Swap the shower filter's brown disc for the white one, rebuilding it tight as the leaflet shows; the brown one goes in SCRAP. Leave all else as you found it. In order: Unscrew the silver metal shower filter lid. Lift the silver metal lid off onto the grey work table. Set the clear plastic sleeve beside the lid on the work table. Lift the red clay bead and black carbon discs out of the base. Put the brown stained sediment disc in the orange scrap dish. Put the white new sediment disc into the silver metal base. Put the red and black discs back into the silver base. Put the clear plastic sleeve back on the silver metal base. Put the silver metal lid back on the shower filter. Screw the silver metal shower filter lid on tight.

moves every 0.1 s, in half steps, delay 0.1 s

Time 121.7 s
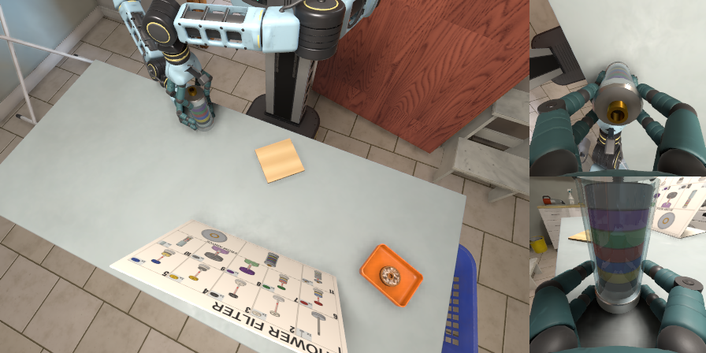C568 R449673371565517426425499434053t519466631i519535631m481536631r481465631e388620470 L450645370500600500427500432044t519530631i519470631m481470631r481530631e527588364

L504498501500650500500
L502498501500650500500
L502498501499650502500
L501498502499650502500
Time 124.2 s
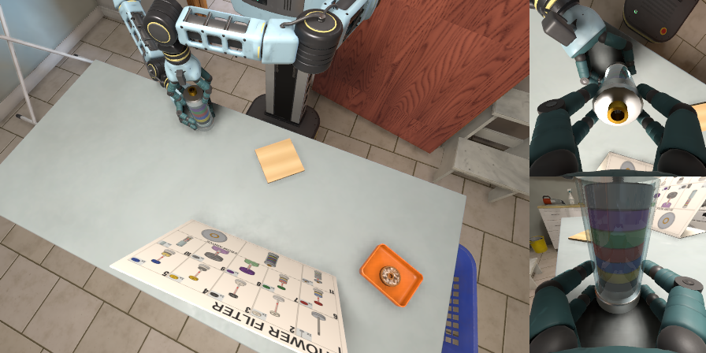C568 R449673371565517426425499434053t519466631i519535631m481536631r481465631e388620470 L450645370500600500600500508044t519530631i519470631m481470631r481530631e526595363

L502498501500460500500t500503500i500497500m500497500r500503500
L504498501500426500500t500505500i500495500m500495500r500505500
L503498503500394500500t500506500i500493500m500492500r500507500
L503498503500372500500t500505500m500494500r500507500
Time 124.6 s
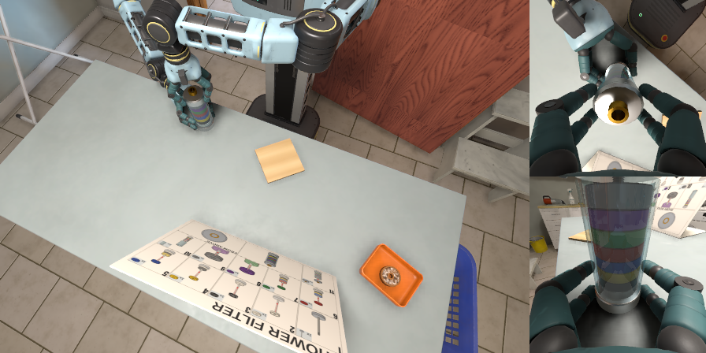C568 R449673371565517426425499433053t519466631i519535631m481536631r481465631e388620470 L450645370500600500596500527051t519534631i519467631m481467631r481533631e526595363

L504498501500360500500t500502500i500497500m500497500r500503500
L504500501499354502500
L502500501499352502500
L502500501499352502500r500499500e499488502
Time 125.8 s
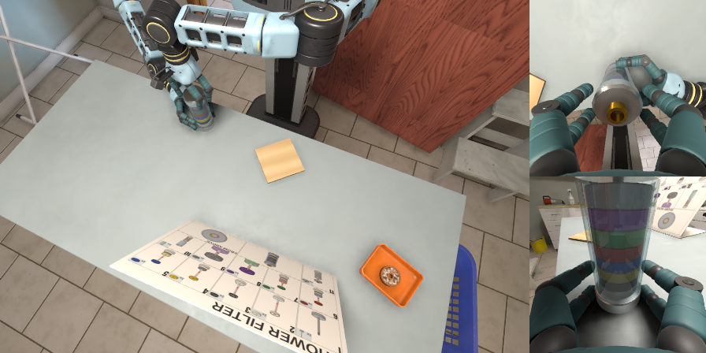C568 R449673371565517426425499433053t519466631i519535631m481536631r481465631e388620469 L450645370500600500415500552060t519538631i519462631m481462631r481538631e526591363

L504500501500352500500
L502498501500352500500
L502498501500352500500
L502498501500354500500
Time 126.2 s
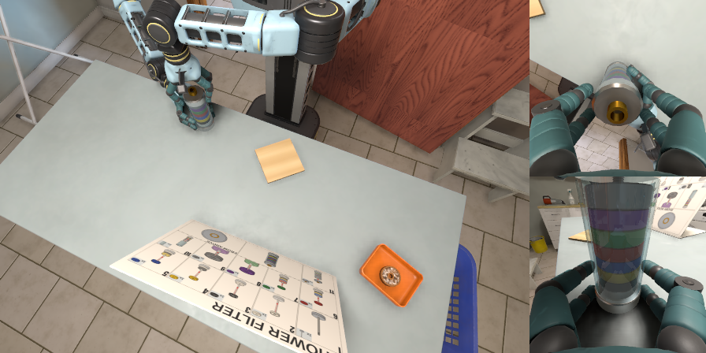C568 R449673371565517426425499433053t519466631i519535631m481536631r481465631e388620469 L450645370500600500403500474060t519538631i519462631m481462631r481538631e527590364

L504500501500354500500
L504498501500354500500
L503498503500352500500
L504498501500352500500
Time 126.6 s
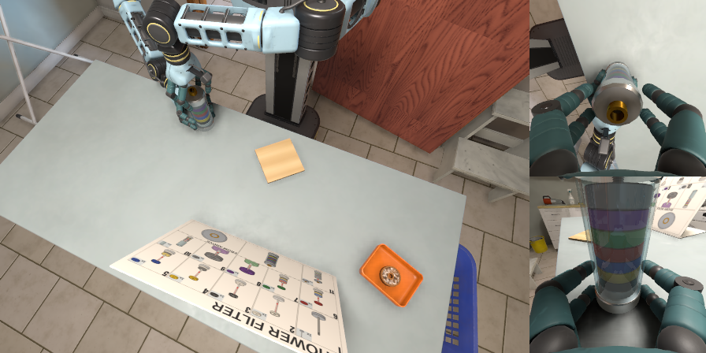C568 R449673371565517426425499433053t519466631i519535631m481536631r481465631e388620469 L450645370500600500451500413060t519538631i519462631m481462631r481538631e527588364

L501500502500352500500
L502498501500352500500e498482508
L502498501500352500500
L504498501500352500500
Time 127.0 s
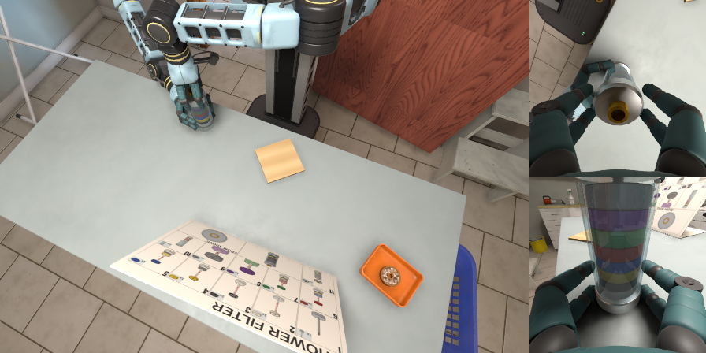C568 R449673371565517426425499433053t519466631i519535631m481536631r481465631e388620469 L450645370500600500528500404060t519538631i519462631m481462631r481538631e526586365

L504498501500360500500
L504498501500398500500
L503498503499440502500
hold
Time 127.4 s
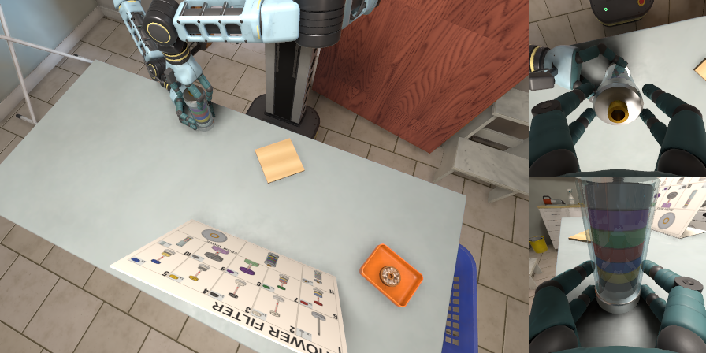C568 R449673371565517426425499433053t519466631i519535631m481536631r481465631e388620470 L450645370500600500586500449060t519538631i519462631m481462631r481538631e526583366

hold
L502500501500498500500
hold
hold
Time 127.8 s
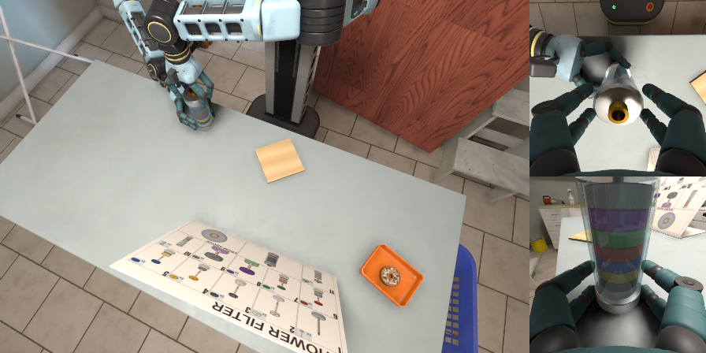C568 R449673371565517426425499433053t519466631i519535631m481536631r481465631e388620470 L450645370500600500591500459060t519538631i519462631m481462631r481538631e527582366

hold
L504498501500512500500t500494500i500506500m500506500r500494500
L504498501500528500500t500488500i500512500m500512500r500488500
L504498501500566500500t500488500i500512500m500512500r500488500
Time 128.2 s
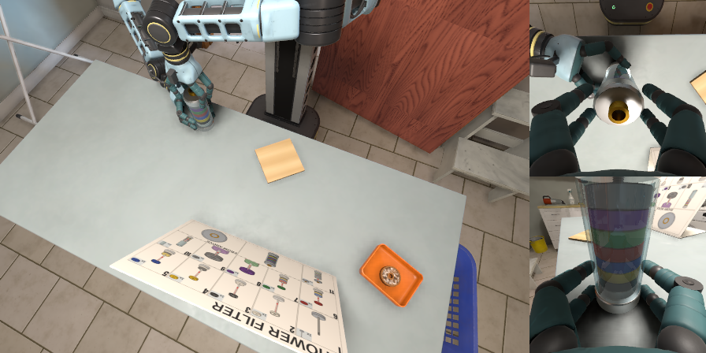C568 R449673371565517426425499433053t519466631i519535631m481536631r481465631e388620470 L450645370500600500591500458058t519537631i519463631m481463631r481537631e526583366

L504500501500602500500t500498500i500512500m500512500r500488500
L501500502500628500500t500496499i500508498m500508498r500492498
L501500502500642500500t499489497i500517495m500517495r500484495
L504500501500646500500t499483495i500524492m500523492r500475492
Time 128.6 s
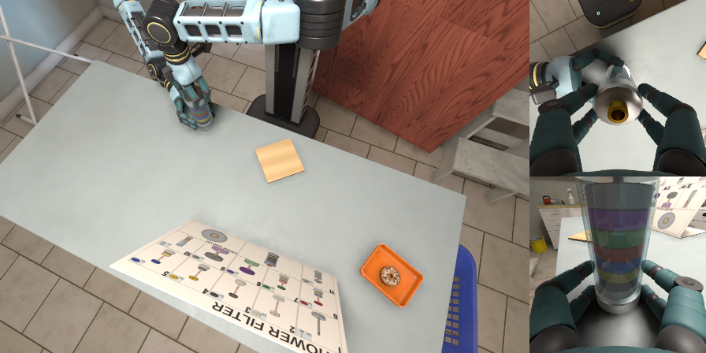C568 R449673371565517426425499434053t519466631i519535631m481536631r481465631e388620470 L450645370500600500563500422047t519532631i519469632m481469632r481532632e526584365

L504498501500648500500i500523493m500523493
L504498501500650500500t500485496
L504498501500650500500
L502498501499650502500
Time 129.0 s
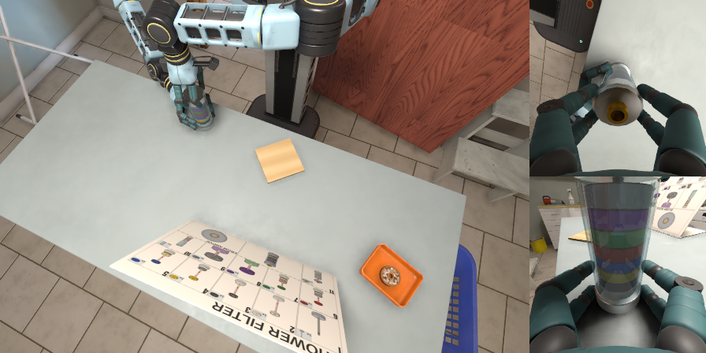C568 R449673371565517426425499434053t519466631i519535631m481536631r481465631e388620470 L450645370500600500488500401045t519530630i519469631m481470631r481531631e527587364

L502498501499650502500
L504498501498650499500
L503498503498650499500
L501498502500650500500
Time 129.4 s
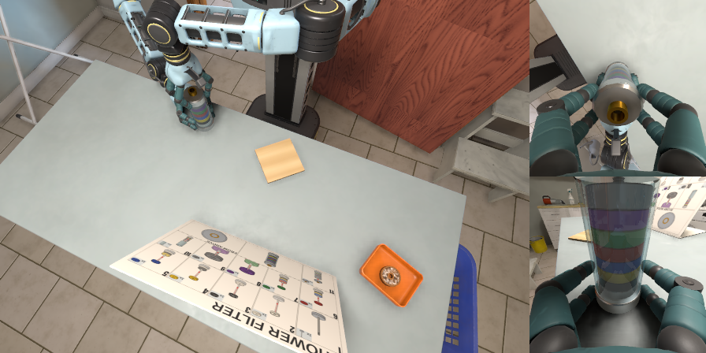C568 R449673371565517426425499434053t519466631i519535631m481536631r481465631e388620470 L450645370500600500420500440045t519530630i519469631m481470631r481531631e527589364

L502498501500650500500
L504498501500650500500
L504498501499650502500
L504498501499650502500
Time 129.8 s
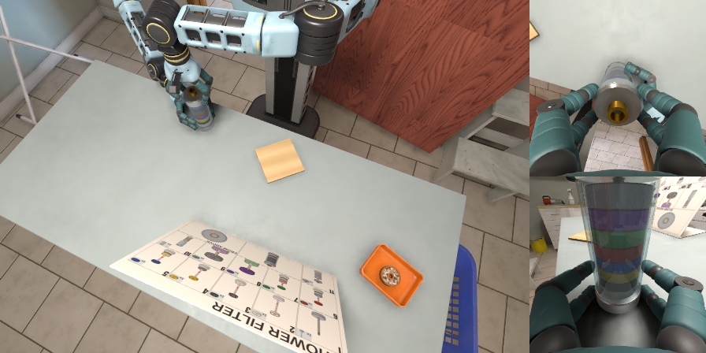C568 R449673371565517426425499434053t519466631i519535631m481536631r481465631e388620470 L450645370500600500402500517045t519530630i519469631m481470631r481531631e526591364

L502498501500650500500
L501498502500650500500
L501498502500648500500
L504498501500648500500
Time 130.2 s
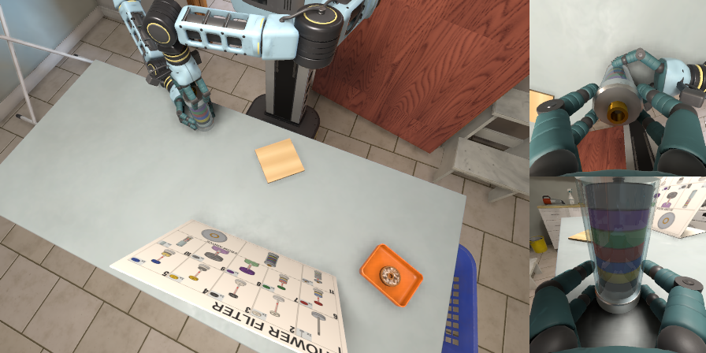C568 R449673371565517426425499434053t519466631i519535631m481536631r481465631e388620470 L450645370500600500445500584045t519530630i519469631m481470631r481531631e526593363

L504498501500650500500
L504498501500650500500
L502498501500650500500
L502498501500650500500
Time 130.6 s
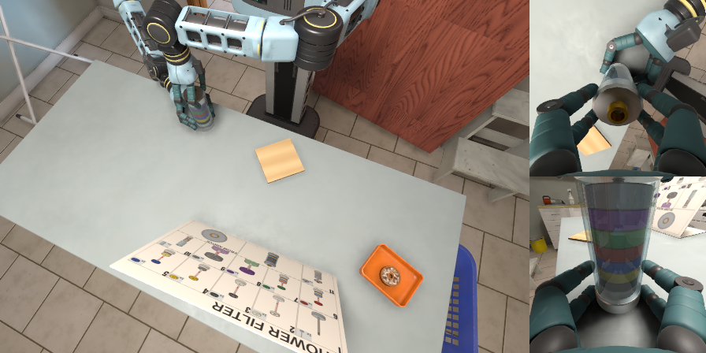C568 R449673371565517426425499434053t519466631i519535631m481536631r481465631e388620470 L450645370500600499523500597045t519530630i519469631m481470631r481531631e526594363

L502498501500650500500
L501498502500650500500
L503498503500642500500
L503498503500604500500
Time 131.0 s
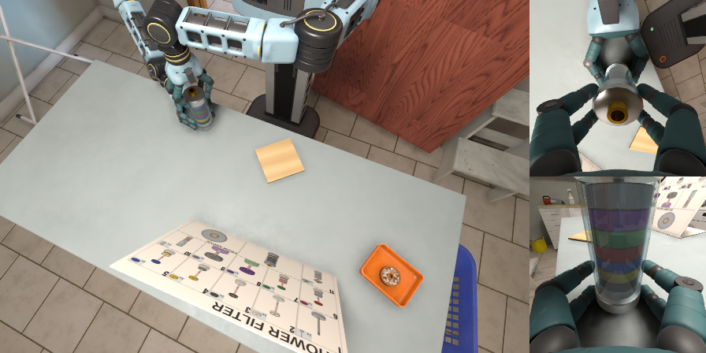C568 R449673371565517426425499434053t519466631i519535631m481536631r481465631e388620470 L450645370500600499586500550045t519530630i519469631m481470631r481531631e526595363

L504498501500560500500
hold
L502498501500510500500
hold
